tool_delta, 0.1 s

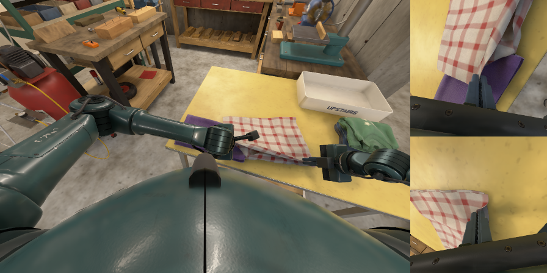R 384 480 230, -16 87 47, 0 47 -88, 2. L 93 447 292, 30 81 50, -4 54 -84, 3. Base. Head 0 54. Camera 1325, 0 81 58, 100 0 0

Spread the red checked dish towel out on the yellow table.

R502500499500500499516 L499499500500500500518 E500500
